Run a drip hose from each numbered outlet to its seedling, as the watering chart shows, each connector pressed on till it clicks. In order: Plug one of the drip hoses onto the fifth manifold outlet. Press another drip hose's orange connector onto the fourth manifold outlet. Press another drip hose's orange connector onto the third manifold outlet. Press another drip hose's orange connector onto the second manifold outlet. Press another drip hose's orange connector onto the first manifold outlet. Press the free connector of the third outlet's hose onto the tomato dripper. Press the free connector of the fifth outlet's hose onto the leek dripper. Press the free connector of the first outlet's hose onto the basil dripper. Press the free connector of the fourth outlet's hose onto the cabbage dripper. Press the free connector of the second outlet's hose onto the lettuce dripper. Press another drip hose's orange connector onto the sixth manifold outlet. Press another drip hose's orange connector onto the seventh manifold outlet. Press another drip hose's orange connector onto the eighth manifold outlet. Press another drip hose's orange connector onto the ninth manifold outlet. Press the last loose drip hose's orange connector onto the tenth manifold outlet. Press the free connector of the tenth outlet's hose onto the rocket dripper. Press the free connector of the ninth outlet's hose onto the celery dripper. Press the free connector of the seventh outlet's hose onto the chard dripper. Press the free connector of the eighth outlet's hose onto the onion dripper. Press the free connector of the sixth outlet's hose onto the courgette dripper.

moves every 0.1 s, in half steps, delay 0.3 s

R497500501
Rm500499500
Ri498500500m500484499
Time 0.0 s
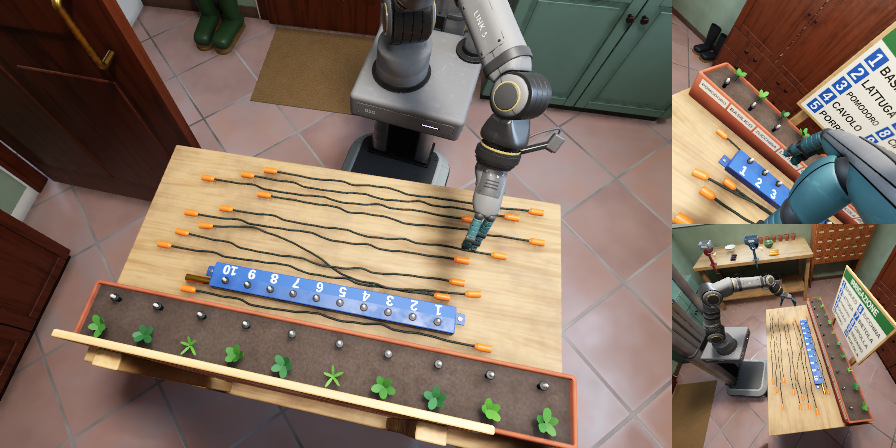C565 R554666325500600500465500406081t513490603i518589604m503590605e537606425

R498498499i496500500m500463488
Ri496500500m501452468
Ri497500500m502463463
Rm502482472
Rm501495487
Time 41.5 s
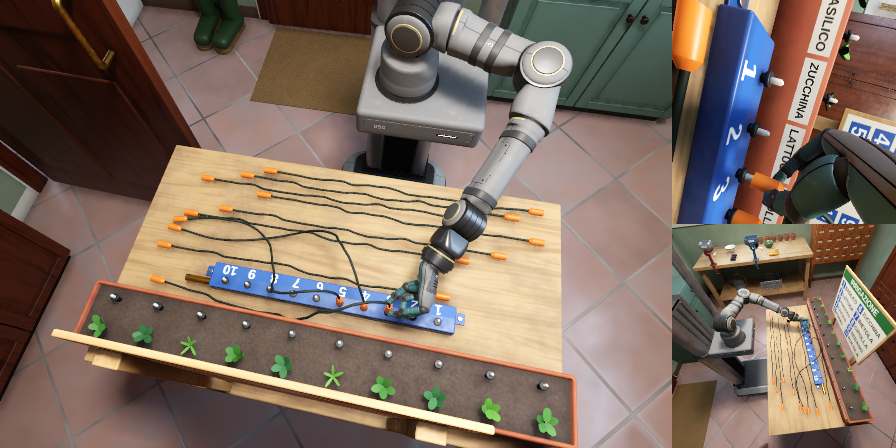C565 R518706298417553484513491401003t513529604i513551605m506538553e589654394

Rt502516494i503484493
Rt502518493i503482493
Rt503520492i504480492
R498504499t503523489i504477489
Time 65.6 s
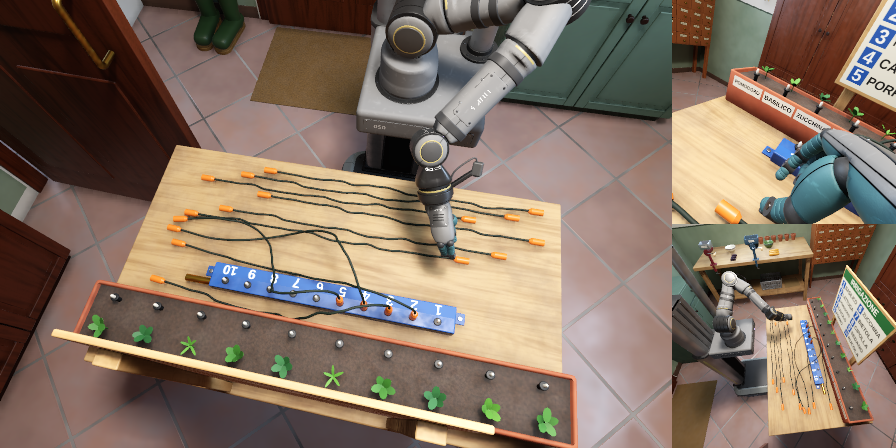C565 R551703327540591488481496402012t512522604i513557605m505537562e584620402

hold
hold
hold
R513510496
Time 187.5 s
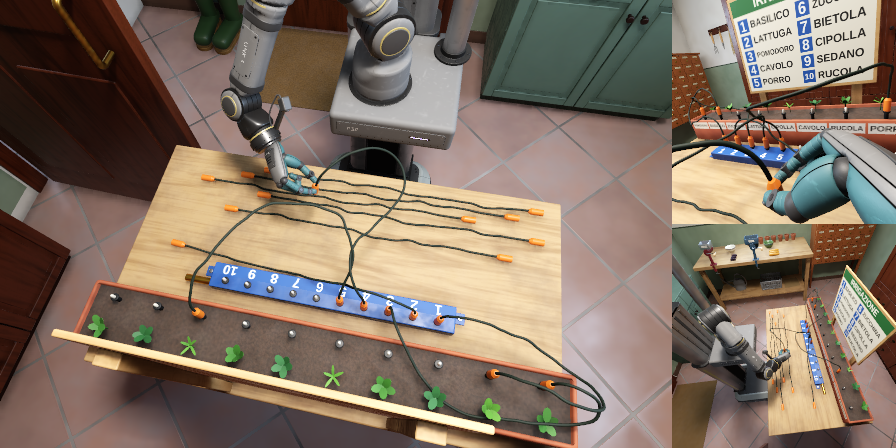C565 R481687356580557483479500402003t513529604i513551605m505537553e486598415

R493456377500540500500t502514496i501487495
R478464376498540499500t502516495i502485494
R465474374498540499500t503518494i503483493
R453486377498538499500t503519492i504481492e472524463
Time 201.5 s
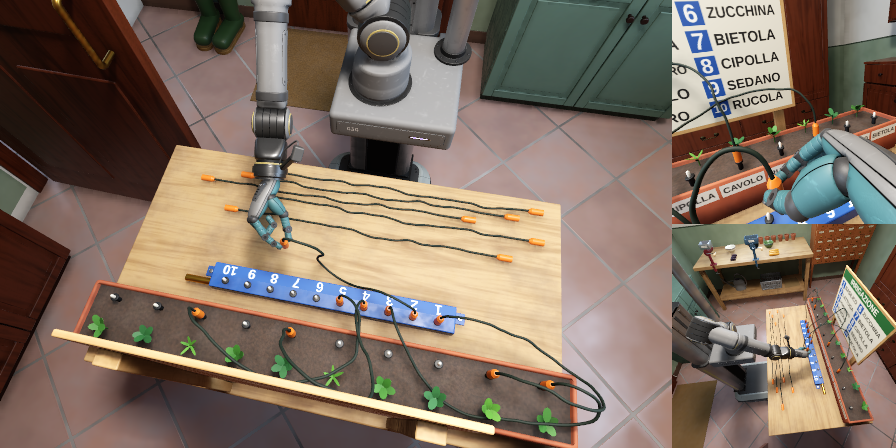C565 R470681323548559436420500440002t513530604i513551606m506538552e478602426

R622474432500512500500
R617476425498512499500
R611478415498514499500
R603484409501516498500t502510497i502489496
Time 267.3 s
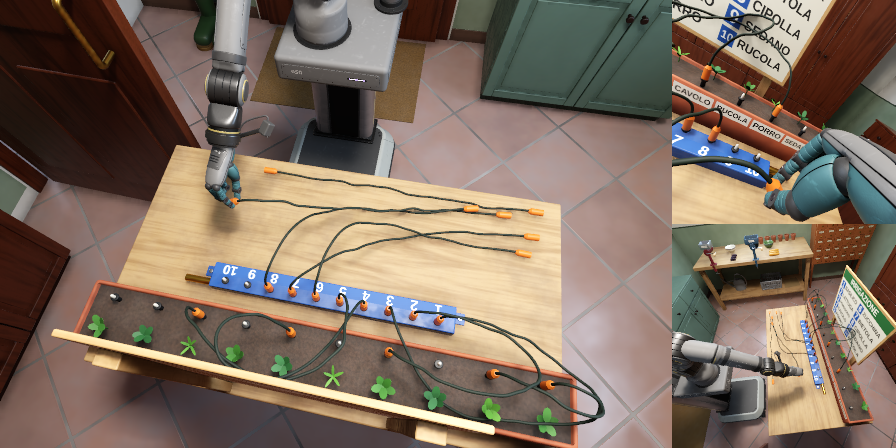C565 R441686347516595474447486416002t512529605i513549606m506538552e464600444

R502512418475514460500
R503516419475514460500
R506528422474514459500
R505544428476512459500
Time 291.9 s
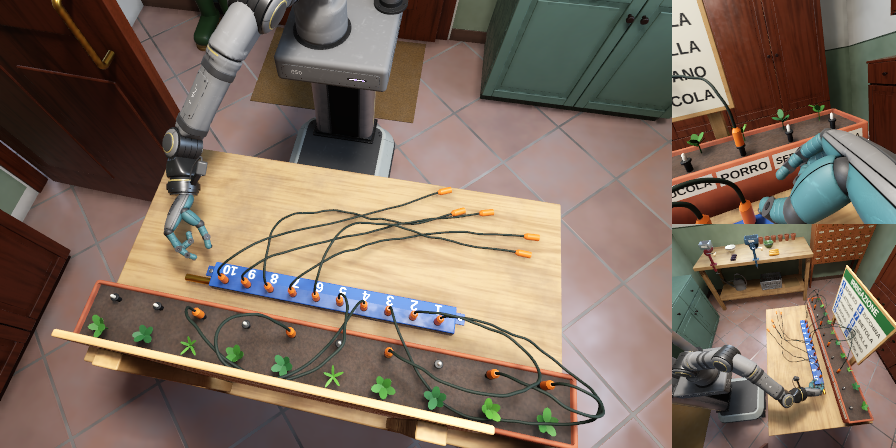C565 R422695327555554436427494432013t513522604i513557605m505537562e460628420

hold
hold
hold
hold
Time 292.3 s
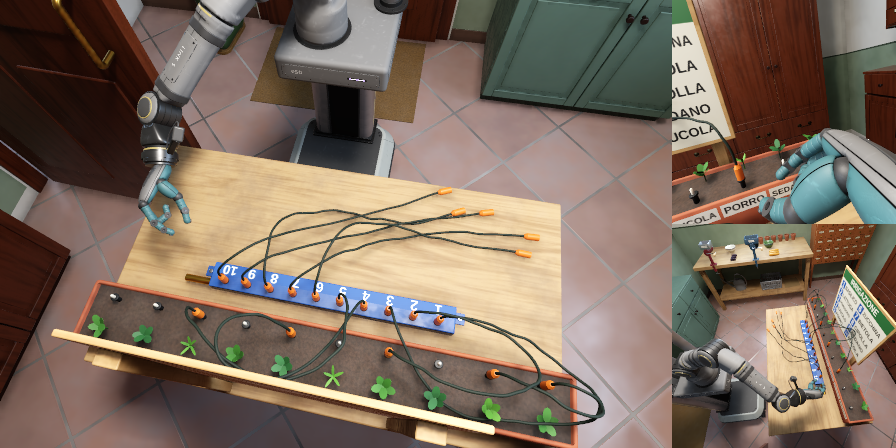C565 R418676332555554436427494432013t513522604i513557605m505537562e462617425

B506507500
B515519500
B524531500
B528537499
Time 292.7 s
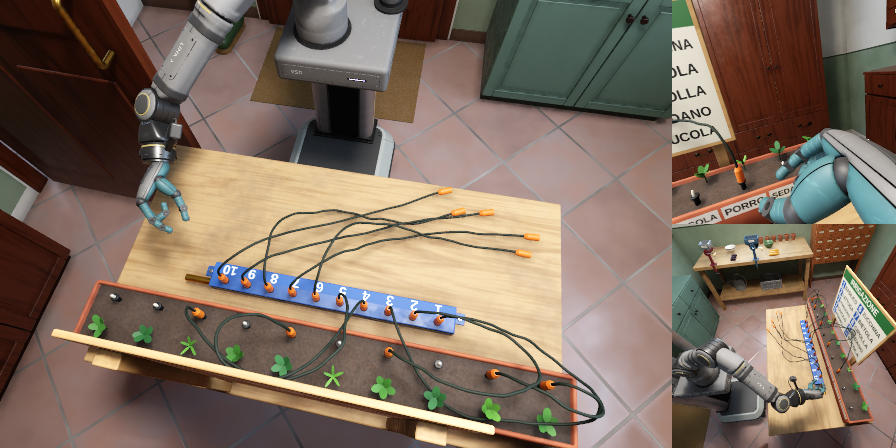C565 R418676332555554436427495432013t513522604i513557605m505537562e462617426

R502500496 B528535499
B522527500
B512515500
hold
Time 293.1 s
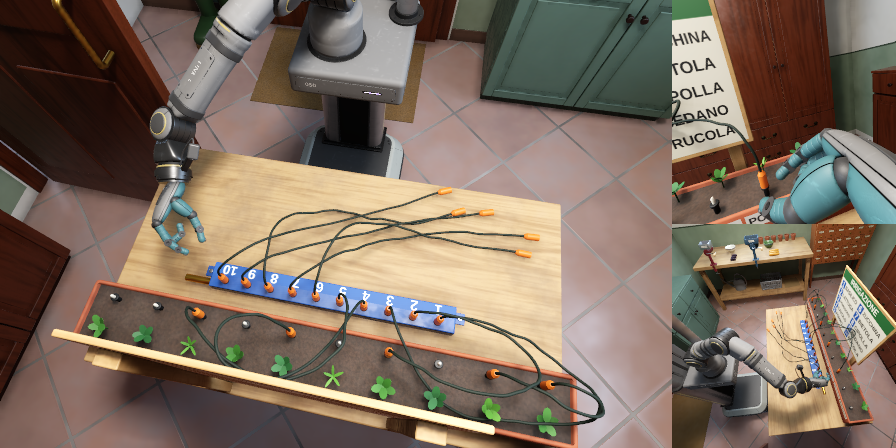C565 R429676319555554436427495432013t513522604i513557605m505537562e471617415

hold
hold
hold
hold
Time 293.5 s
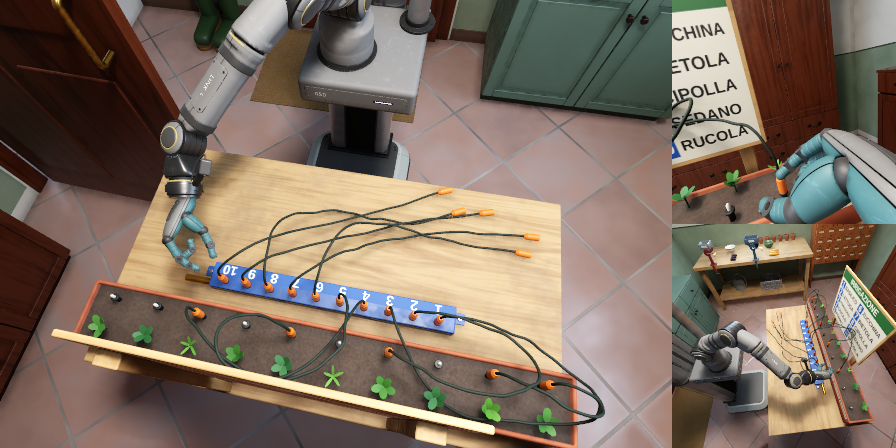C565 R433676314555554436427495432013t513522604i513557605m505537562e477617407

hold
R543498508501492503500
R588498516504482506500
R625496510504476509500
R633498499506474510500
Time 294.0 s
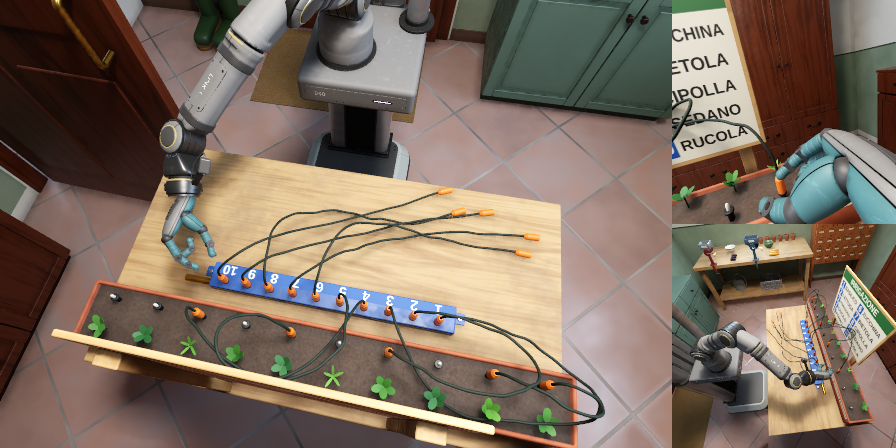C565 R433676314555554436427495432013t513522604i513557605m505537562e477617407

R635498486506474510500
R635498482506472510500
R635498491506472510500
R633498503506472510500
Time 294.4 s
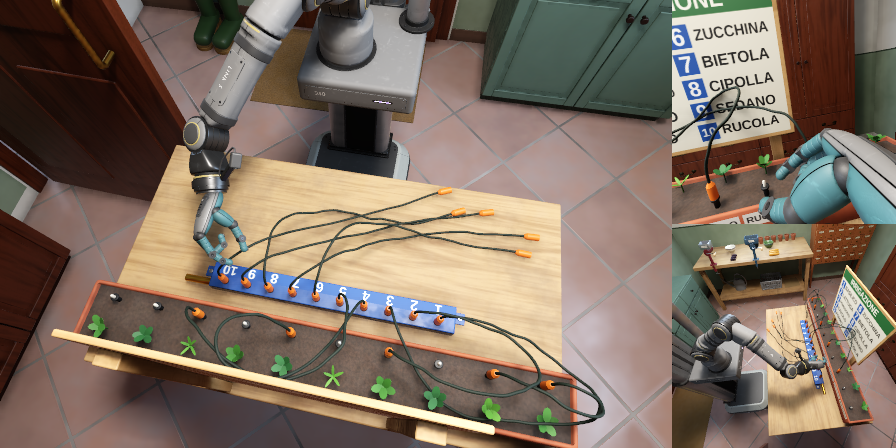C565 R450675316559558444435493424013t513522604i513557605m505537562e484610410

R630498522506474510500e545470525
R627498538504474509500e544466534
R623498549504474509500
R622498556504474509500
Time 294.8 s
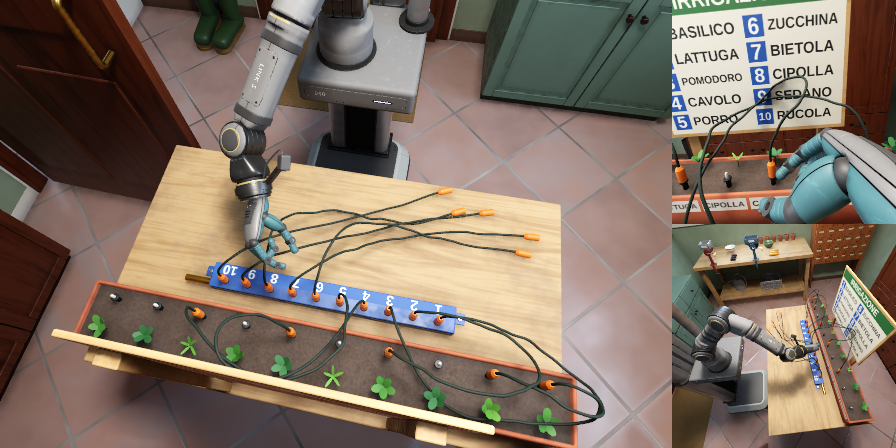C565 R474676314564563456449492415013t513522604i513557605m505537562e491606412

R622498556506476510500
R624498557506476510500
R624498557506474510500
R621498558505474507500
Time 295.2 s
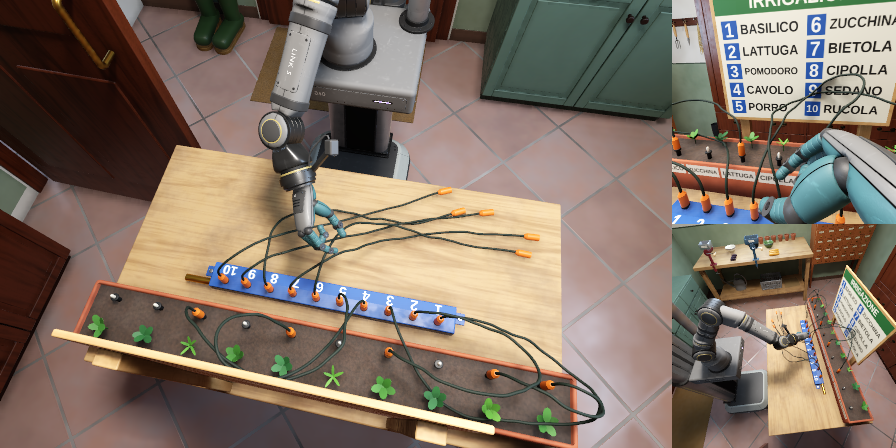C565 R496675322565568467462492408013t513522604i513557605m505537562e498600419

R619500561505474507500
R615504565505476507500
R608516575506476510500
R597530583506474510500
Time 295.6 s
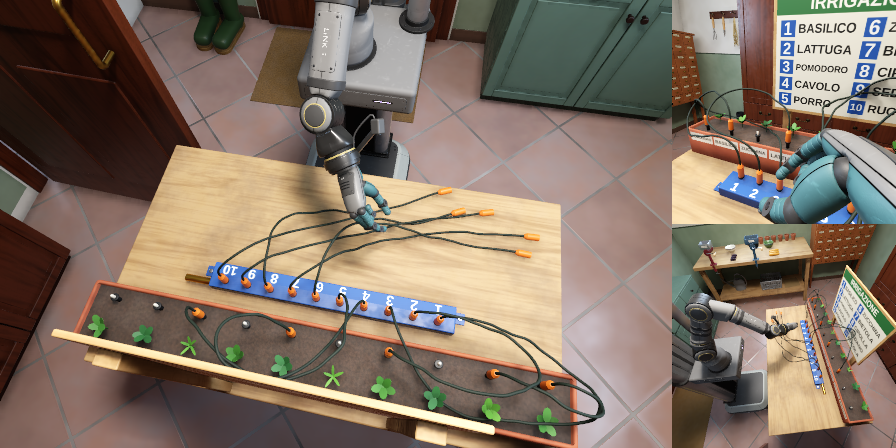C565 R517675332565573479477493403013t513522604i513557605m505537562e502595427

R577554587506474510500
R559572586504476509500
R539590581505478507500
R525600574505480507500
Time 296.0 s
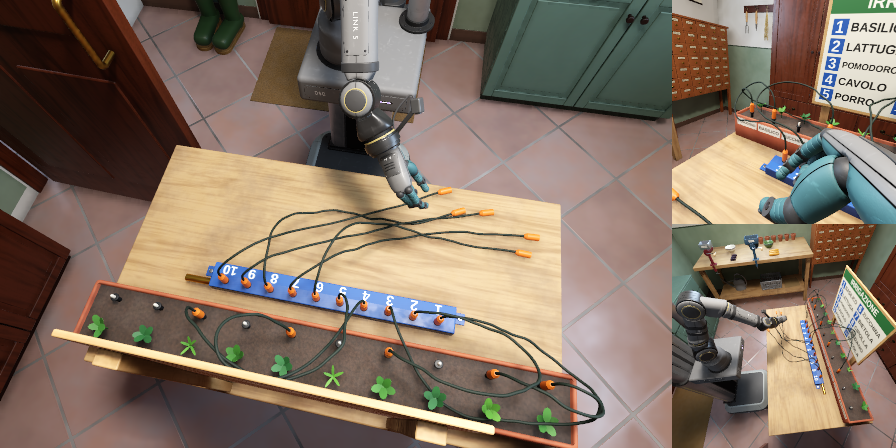C565 R536678345563577490491495401013t513522604i513557605m505537562e504592434

R514602561504482506500e535530448
R508600549504484506500e541538442
R502596535503488504500
R500588522503492504500
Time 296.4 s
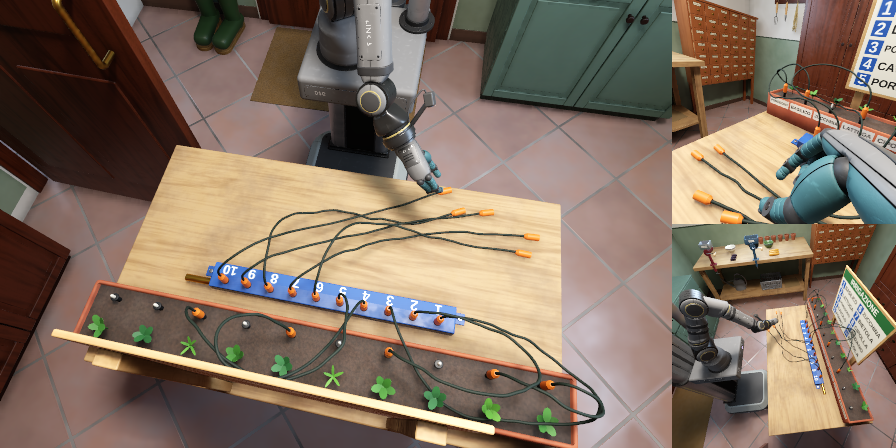C565 R545692360560580501505498400013t513522604i513557605m505537562e507594431

R499560511
hold
R497508501500498500500
hold
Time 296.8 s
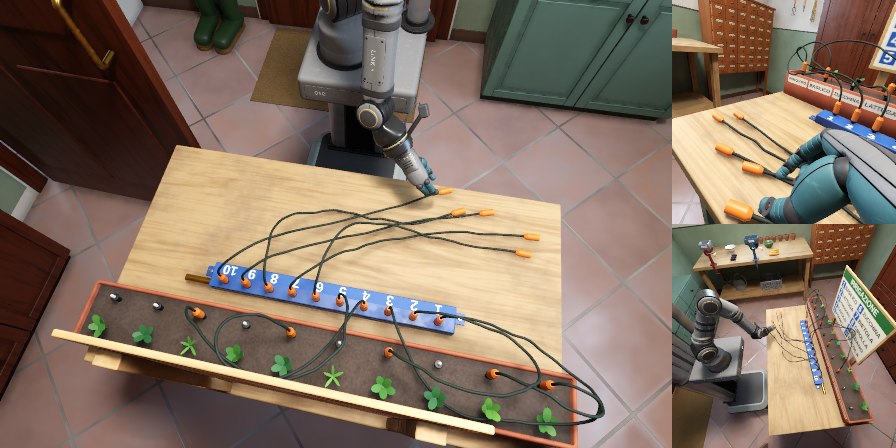C565 R546709367557582507513500401013t513522604i513557605m505537562e514601421

hold
hold
hold
hold
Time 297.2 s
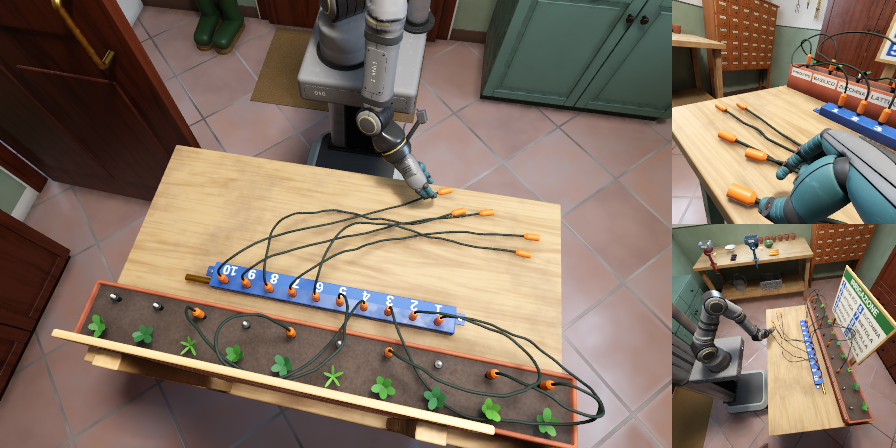C565 R546713368557582508514500401013t513522604i513557605m505537562e515603418

R516508504500494500500
R530518507500490500500
R537528508500488500500
R530532507
R520532506
R510530503
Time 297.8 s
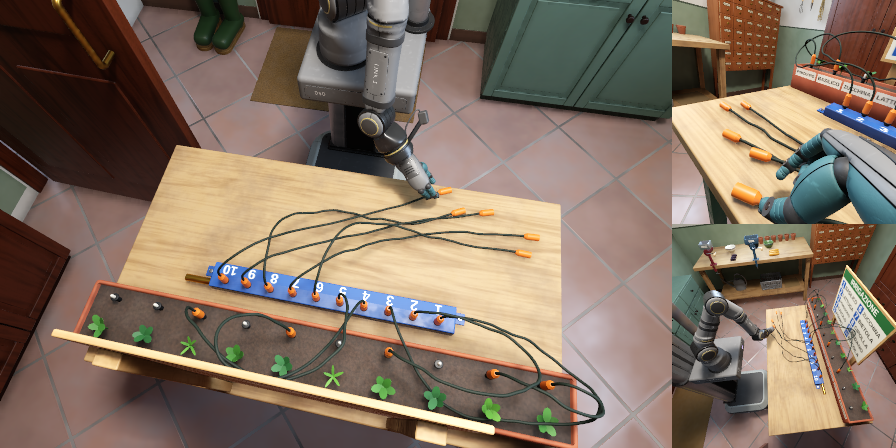C565 R548714368556582510517500401013t513522604i513557605m505537562e516605417

R503520499
R500510500
hold
Rt499506499i500495499
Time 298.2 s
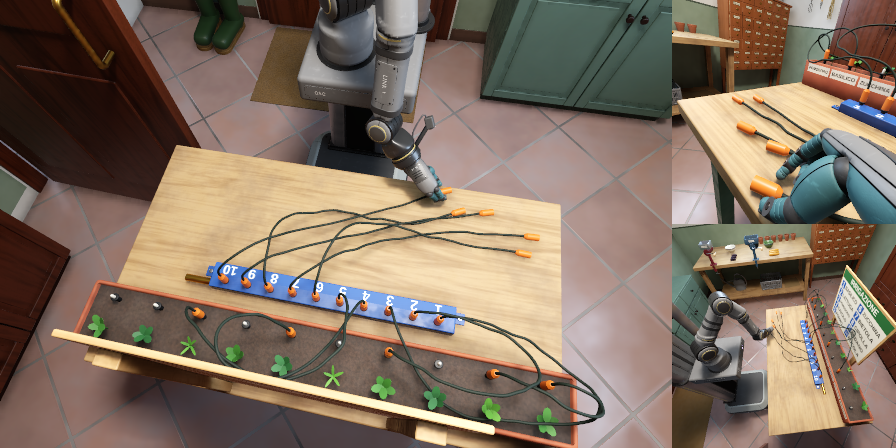C565 R553720369556582512520500402013t513522604i513557605m505537562e519609414

Rt500514496i501487496m500500498
Rt501522493i503480493m500500497
R498502499t501519493i503483494
Rt500513496i502488496m500500497
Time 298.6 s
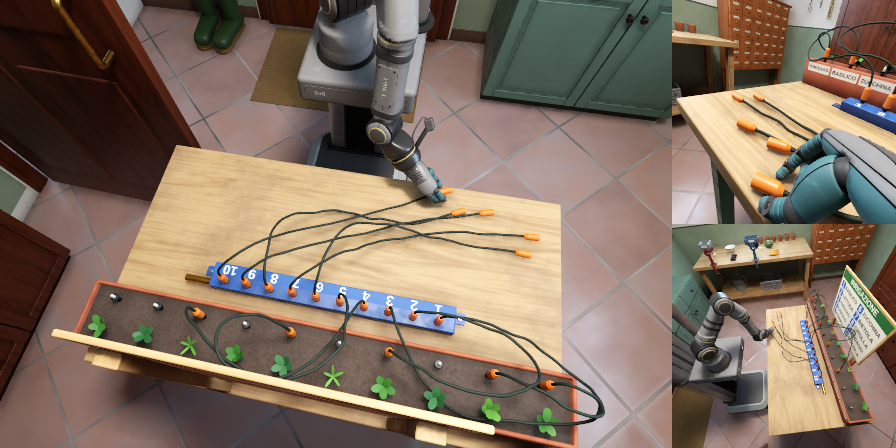C565 R553721369556582512520500402010t514523604i513555605m505537562e520610413

R496498498t500515495i502486495m500500497
hold
Rt500517494i502484494m500500497
R498494499t500511497i501490497
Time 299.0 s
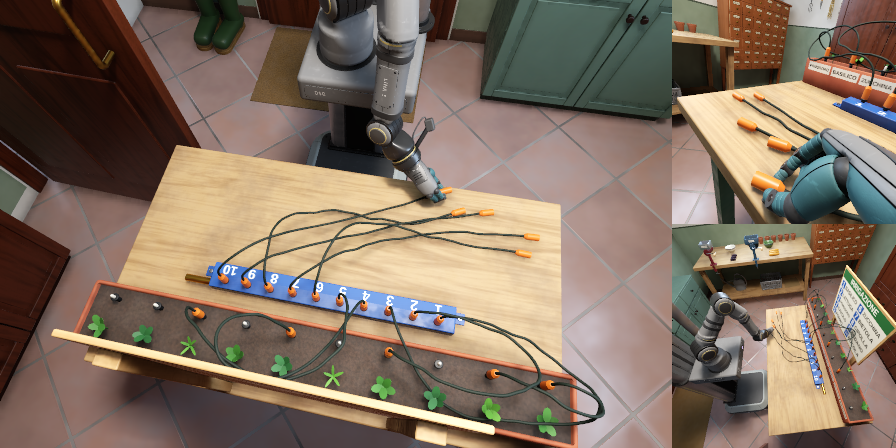C565 R553721369556582512520500402002t515529603i514550604m505537559e520610413

R498472499t499505499i500495499m500500498
R496444498499498502500m500500498
R485422490494496512500i501494498
R471416478489494526500t501508498i501492498m500501498
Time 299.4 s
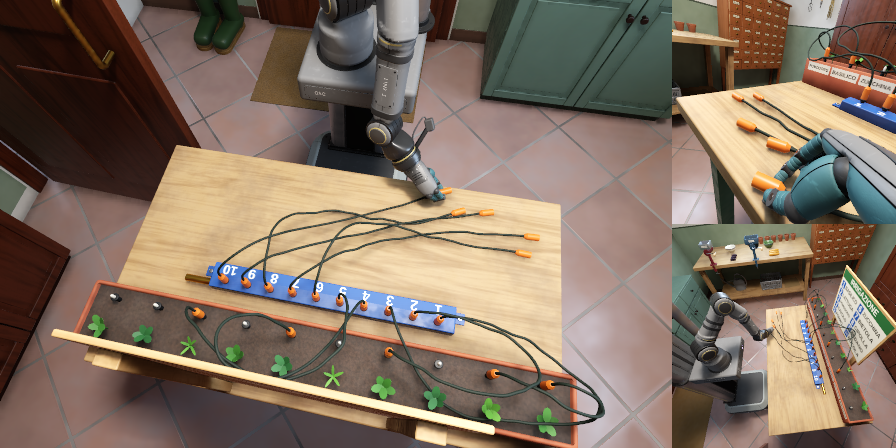C565 R553720369556582512520500402002t514529604i513551604m506537555e520610413

R459422470486492536500t501509497i501491497
R453430465484492541500t501508498i501492498
R449438463483492543500
R449442463482492545500
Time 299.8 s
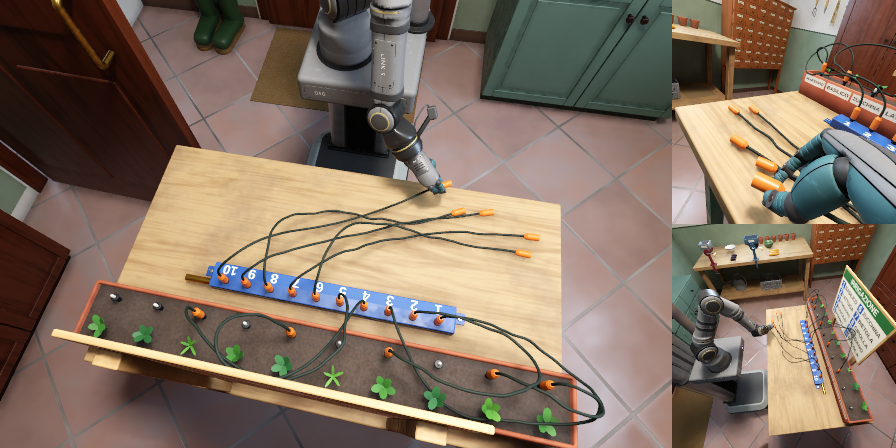C565 R550708367548587509523498403003t513529604i513551605m506537553e515601421

R447446464482492545500
R444452465482492545500
R440456465482492545500
R437462465482492545500
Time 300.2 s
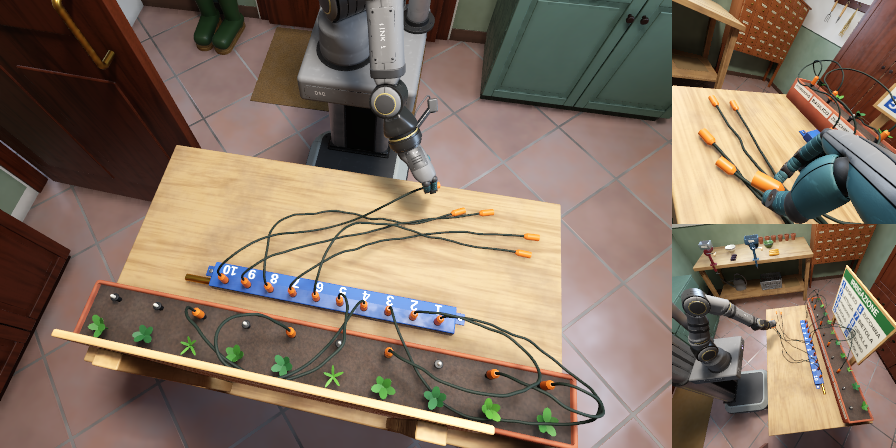C565 R541698361524597502529495404003t514529604i513551605m506538553e510594431

R434468466482492545500
R434472466483490543500e525500517
R431476467483492543500t501509497i502491497e548504516
R431476467482492545500
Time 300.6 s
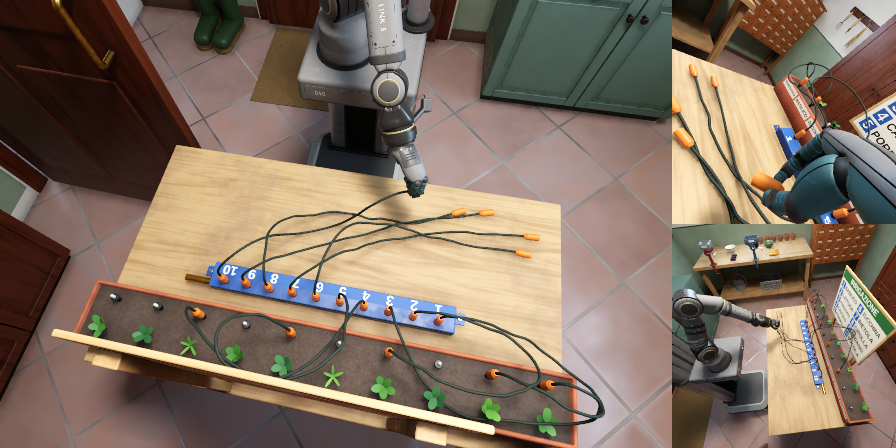C565 R529691354498600491535492407003t514529604i513551605m506538553e508592437

R430474466482492545500t501511496i502489496
R428472465481492546500t501513495i502487495
R426472464482492545500t501515494i502485494
R426472464480492544500t501517493i502483493
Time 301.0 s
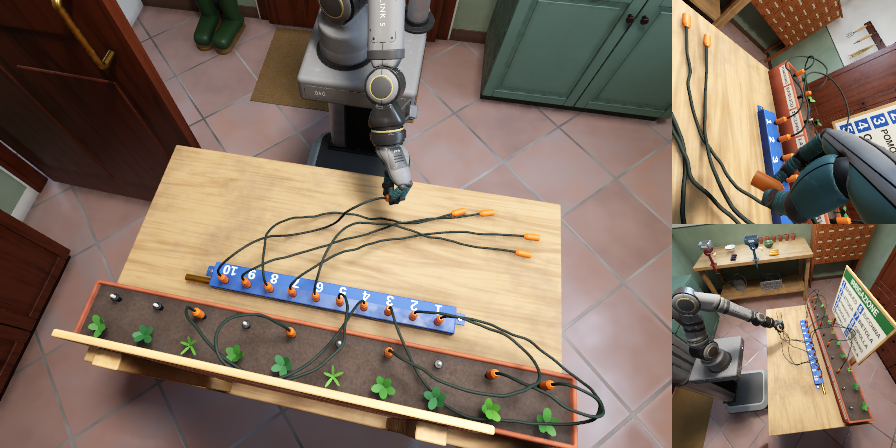C565 R517687349474595481542493409003t514529604i514551605m506538553e514592439

R426474464480492544500t502519493i503481492
R424476464480490544500
R417478455480488544500e592588462
R407480448482484540500e567592440
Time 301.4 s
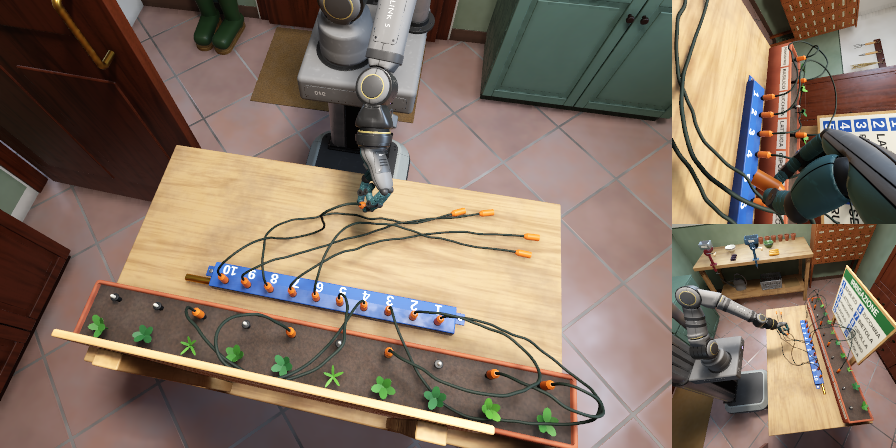C565 R504682342452582469548495412002t514530604i513550605m506538553e528597440

R397482438485478533500e525578412
R391486428491474522500e480558393
R385490421494470512500
R387496418495468504500
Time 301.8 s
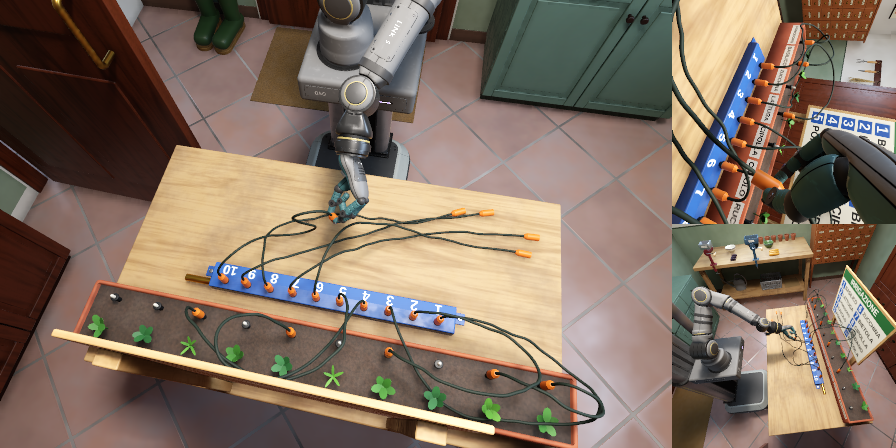C565 R490678334437564456556498417002t515530604i513550605m506538553e543610434

R392498413498468499500
R399498412499470497500e386540403
R410500409499476497500e387550418
R421504408497482496500e392556431
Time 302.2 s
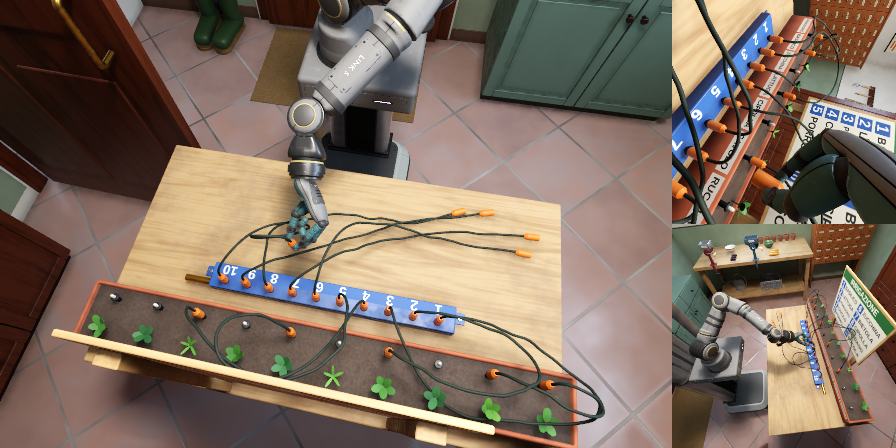C565 R471676320441557443569500428002t515530604i513550605m506538553e536619415

R437508405496488494500e394558444
R446514407496492494500e398560457
R460532424496494494500t500518493e413562469
R472546445e432556479
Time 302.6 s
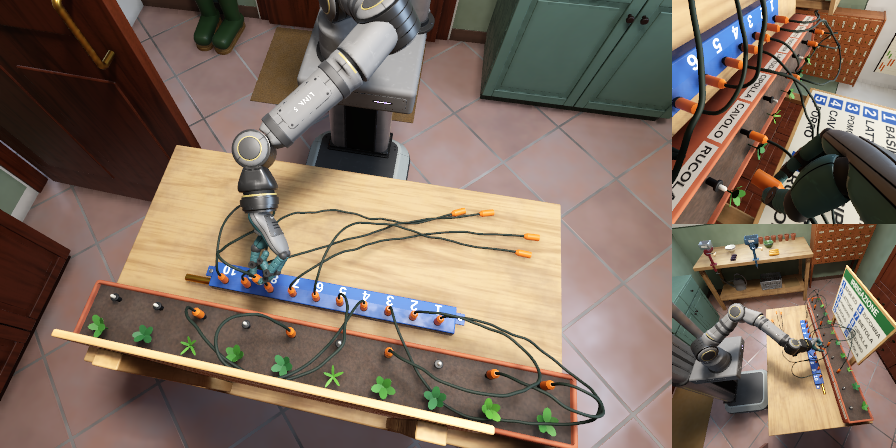C565 R456677303450558436579500438002t515530604i513550605m506538553e517627400

R484538469e463538490
Re484518496
Rt499515494i503484493
R500498500498500499500t498509497i501490496
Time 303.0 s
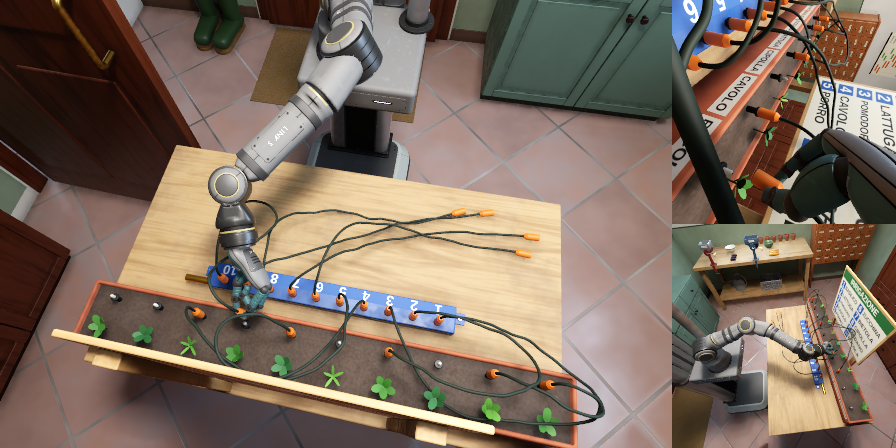C565 R450683291454558433581497441002t515530604i513550605m506538553e502637394

Rt498506498i501492497
hold
R500500500
R498508499497500510500
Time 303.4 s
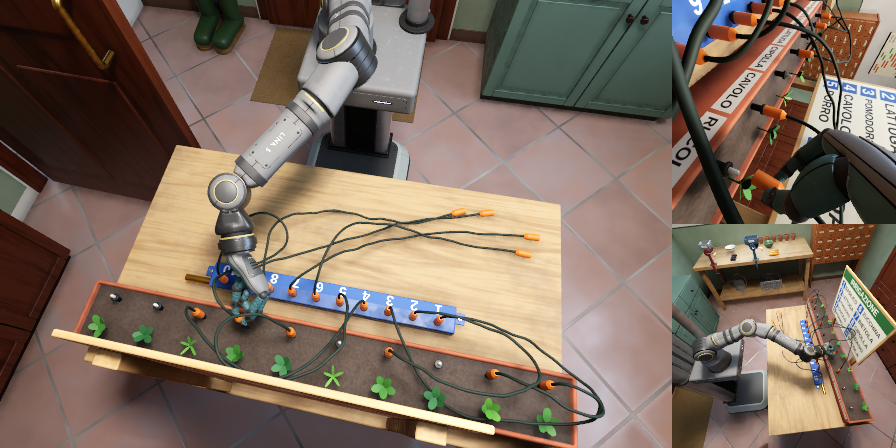C565 R450684290454558433581496441002t514529604i513550605m506538553e499640393

R497516501494502517500
R497522501494502515500
R497522501
R500520500
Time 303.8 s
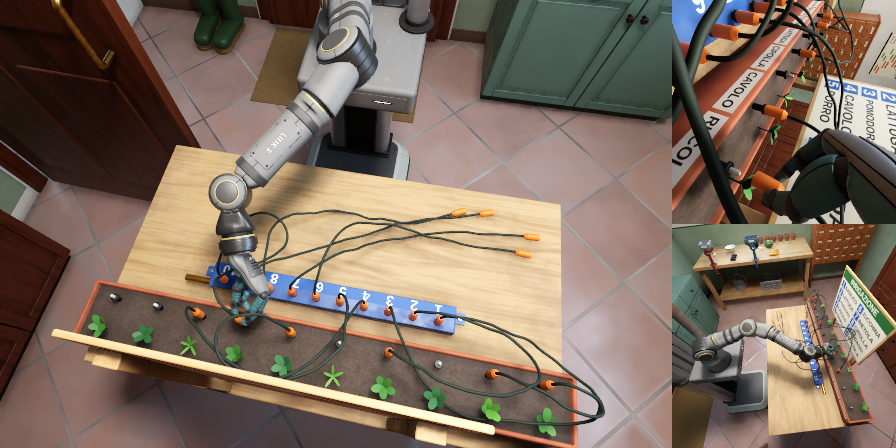C565 R449685290452556432581498441003t514528604i513550604m506538553e500640393

R500518500
hold
hold
hold
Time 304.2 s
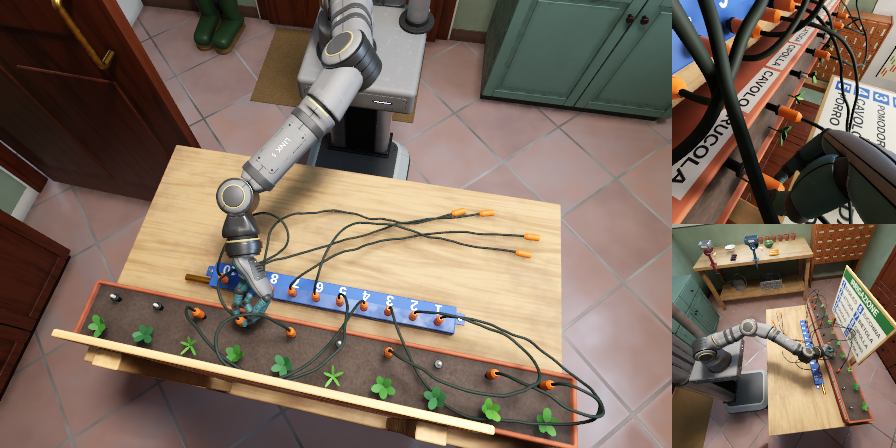C565 R449689290449552432580501440003t514528604i513550604m506538553e501641393

hold
Rt500508498
R497506501498500499500t501512496i502488496
R495516502495500493500t501513495i502487495
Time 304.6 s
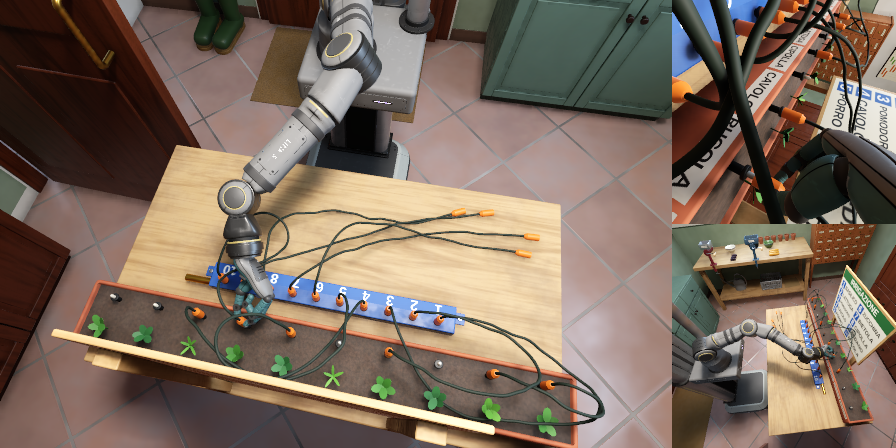C565 R449690290449552432580500440003t513529604i513550604m506538553e501642392

R493526505492500489500t502515495i503486495
R490534506492500489500t502518493i503482493
R491534504494500490500t504520492i504479491
R492530503t506522490i505476488
R496520500503500499500t506525488i505473487
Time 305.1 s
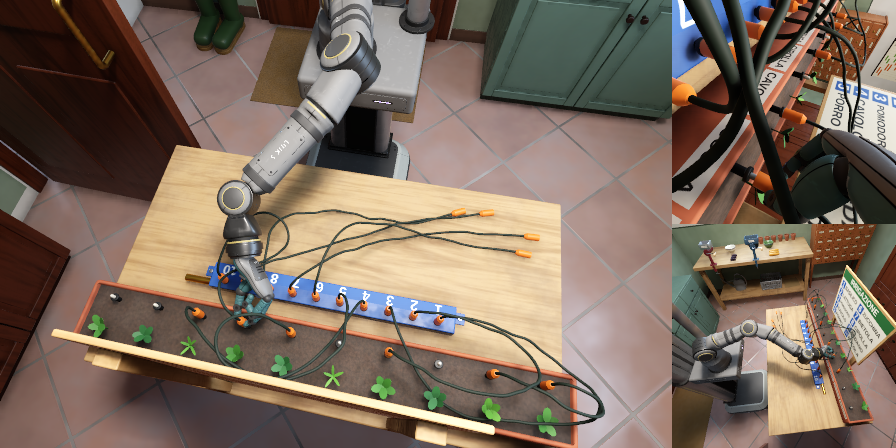C565 R449691290451552430580496441002t512529604i513550604m506538553e501643392

R497504496509500509500t506527486i506471484
R499498497510500512500
R497498496509500509500
hold
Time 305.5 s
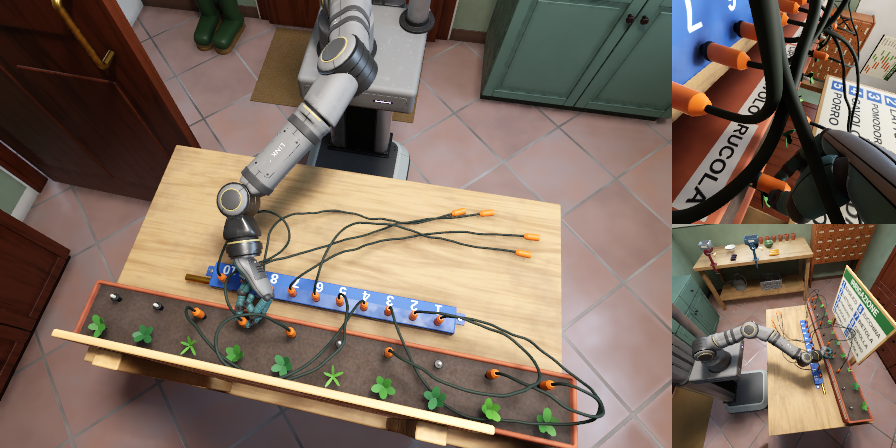C565 R449693290453551428580491441000t509532603i513552605m506538553e499644392

hold
hold
Rt504521490i504477489
Rt501508498i501492498
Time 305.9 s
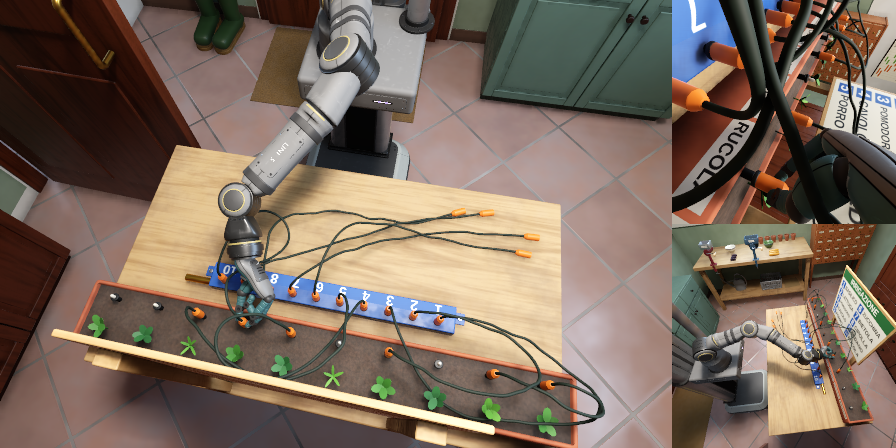C565 R449693290451552430581498441000t511531603i513551605m506538553e500643392

R497502501t500499500i500501500
Ri499501500
Rt500498500i500501500
R498500499t500498500i500501500
Rt500496500i500503500
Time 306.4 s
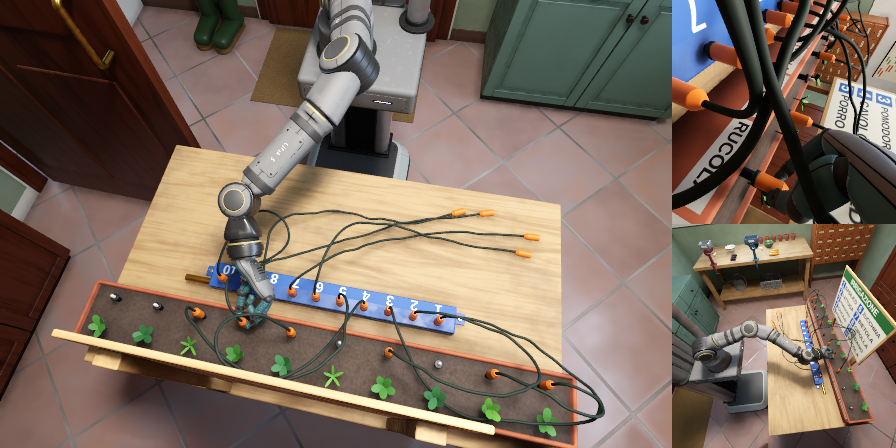C565 R449693290450552431581498441002t511530604i513552605m506538553e500643392

hold
Rt500497500m500500501
Rt501497501i500500499m500499505
Rt502497501i500499500m500500505
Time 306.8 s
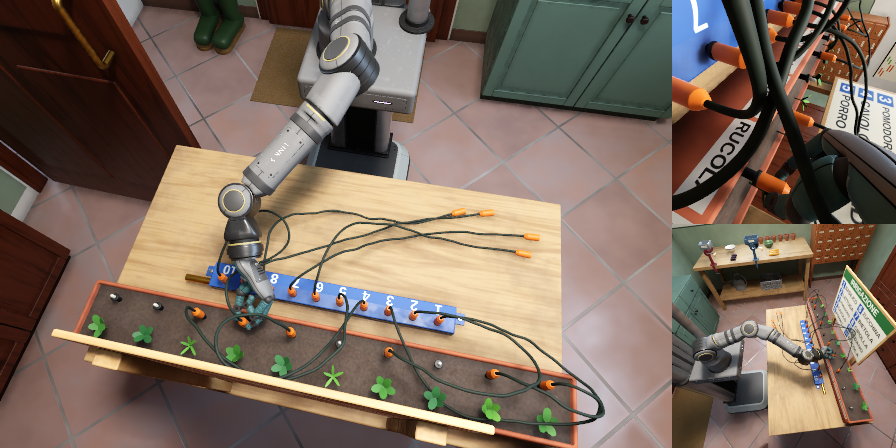C565 R449693290450552431581498441007t511527604i513555605m506538553e500643392

Ri500500501m500500505
Rt501498500i500500501m500500502
Rm500500502
R502496505m500500502
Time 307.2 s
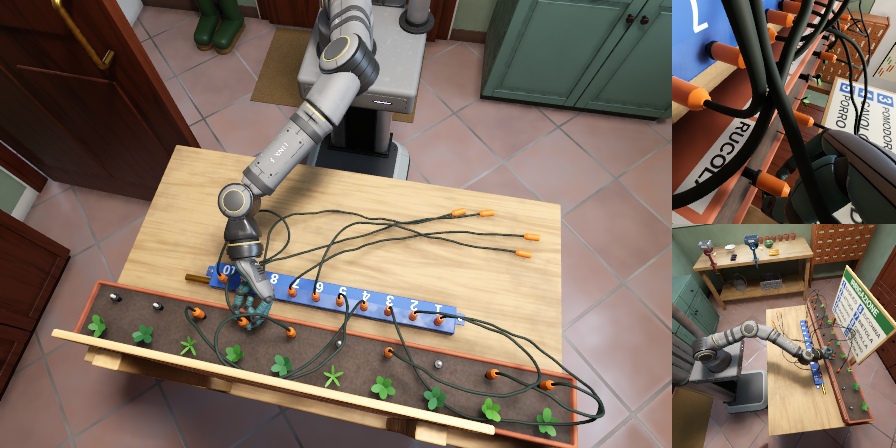C565 R449693290450552431581498441010t512524604i513556605m506537557e500643392

R515482523
R530466542m500500502e556458513
R542448558e572442521
R546434564m499500502
R544416563
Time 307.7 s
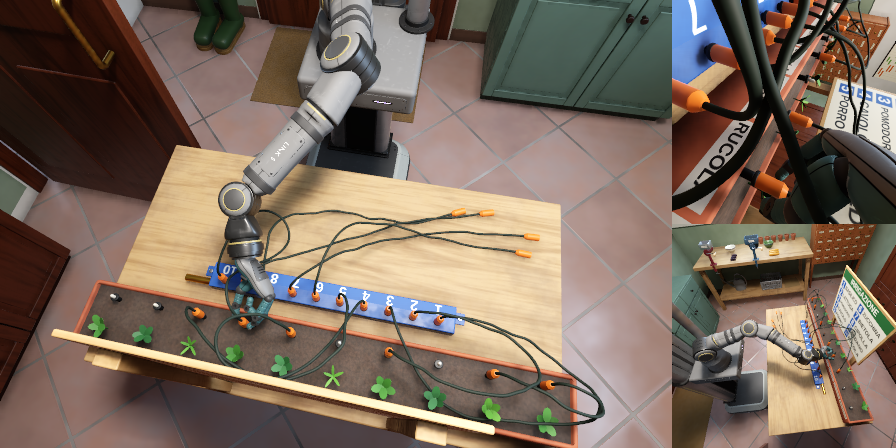C565 R450692291450552431581498441012t512522604i513556606m506537560e502642392

R540408559
R527430543m500500501
R513462522
hold
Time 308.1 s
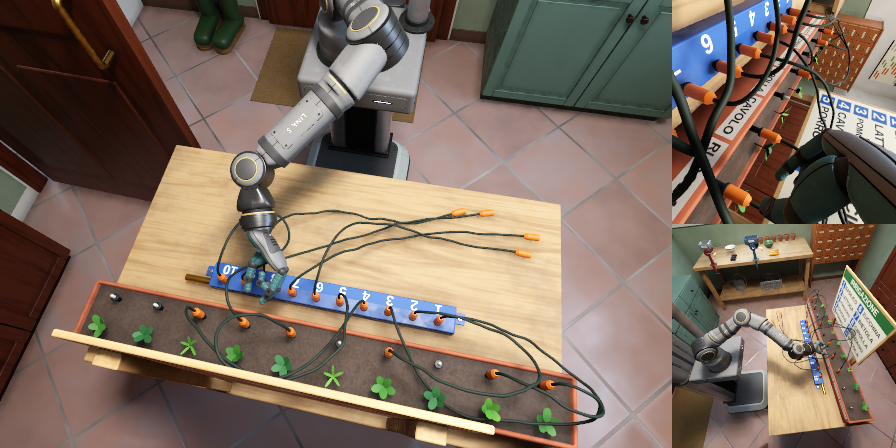C565 R457682301450552431581498441012t512522604i513556606m505537562e514631397

hold
hold
B501500500
B510500500
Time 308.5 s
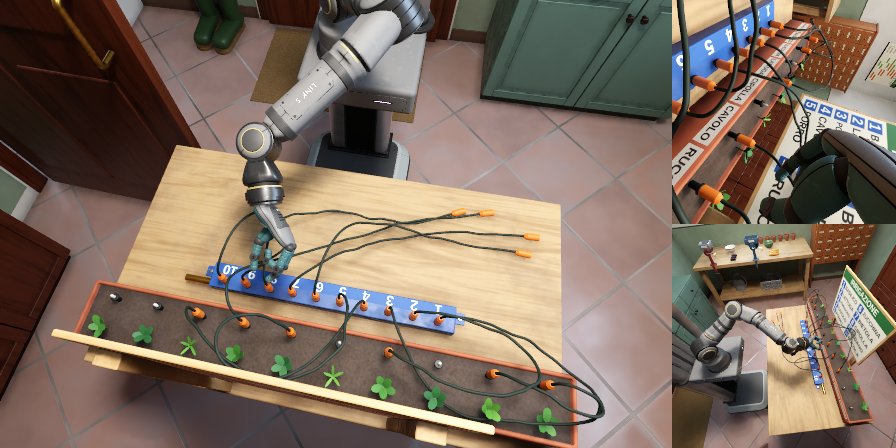C565 R461673307450552431581498441012t512522604i513556606m505537562e518623402

B525500500
B538500500
B542500500
R498500499 B535499500
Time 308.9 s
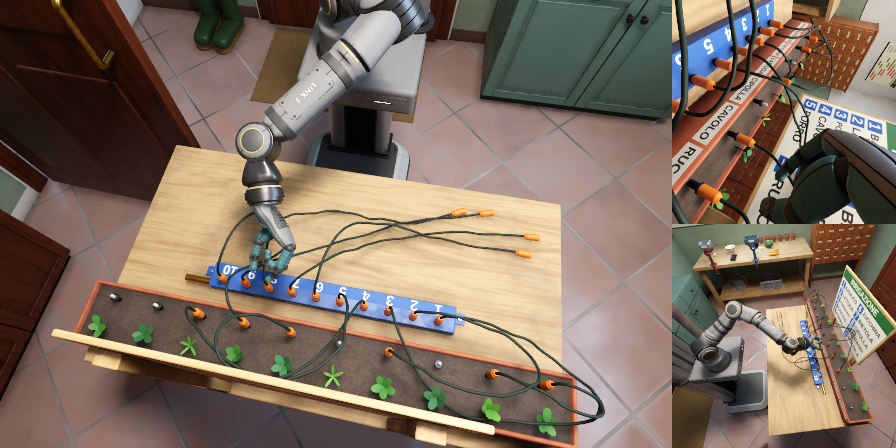C565 R461672306450552431581498441012t512522604i513556606m505537563e518623401

B519499500
hold
hold
hold
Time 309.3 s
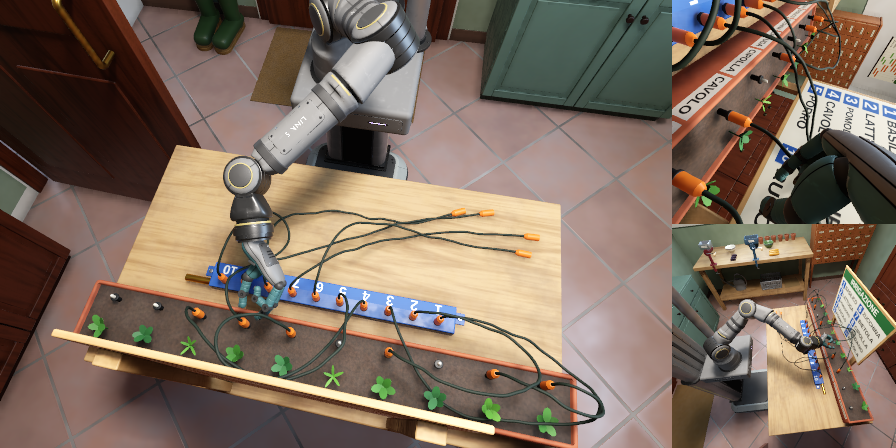C565 R457673289450553431581499441012t512522604i513556606m505537563e515623385

hold
hold
hold
R508454497504504493500
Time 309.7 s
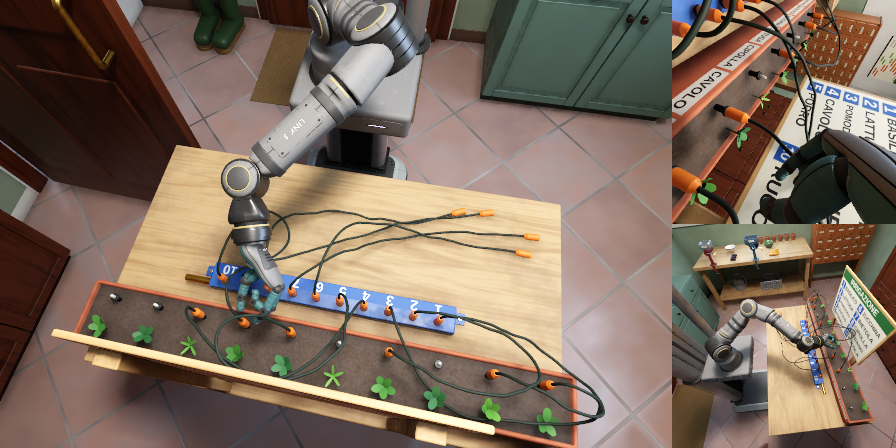C565 R457673289450552431581498441012t512522604i513556606m505537563e514623384

R521412495507506486500
R547386495512510477500e511448539
R571396498516512472500e523454543
R599426499517514471500i500500499e536466543
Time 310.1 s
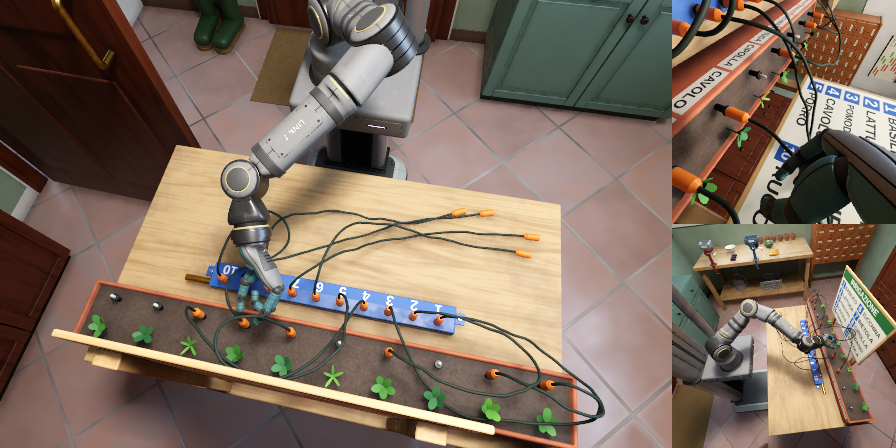C565 R457671288450553431580498440012t512522604i513556606m505537563e514623385

R614454500518514469500e543476540
R627478502516514468500e548486538
R631488504516514468500e547494535
R631496511518514469500e546496537
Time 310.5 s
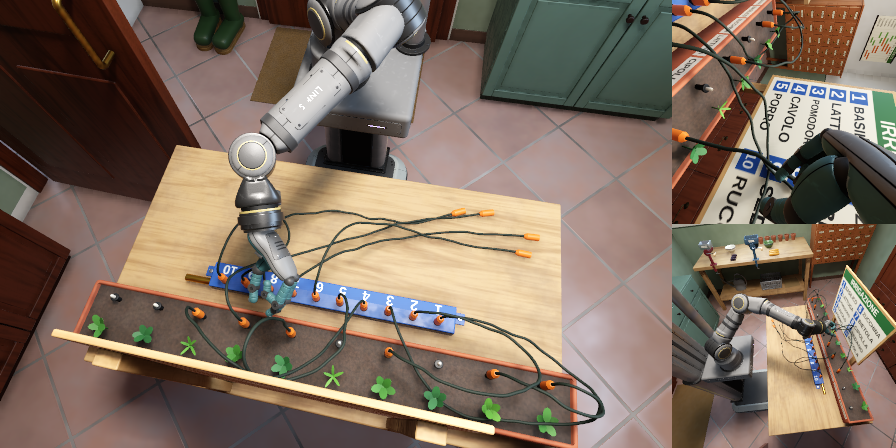C565 R468654288455566439576492435012t512522604i513556606m505537563e517614392

R629496521518514469500e545496539
R624496534518514469500e545494548
R619498548516514468500e544492554
R617498557517514466500
